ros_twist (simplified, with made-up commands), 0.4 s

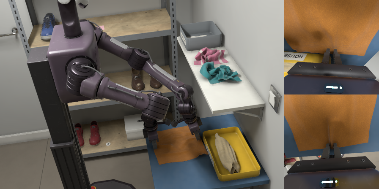R 344 -69 14, 7 0 -100, 0 -100 0, 13. L 573 -50 16, 28 0 -96, 0 100 0, 12. Base. Camera 240 -1318 1207, 4 82 -57, 99 -12 -9

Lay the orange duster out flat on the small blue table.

right_twist: {linear: {x: 0.000, y: 0.000, z: -0.002}, angular: {x: 0.00, y: 0.00, z: 0.00}}
right_gripper: {position: 0.000}
left_twist: {linear: {x: 0.000, y: 0.001, z: 0.000}, angular: {x: 0.00, y: 0.00, z: -0.01}}
left_gripper: {position: 0.000}
cmd_vel: {linear: {x: 0.000, y: 0.000}, angular: {z: 0.000}}
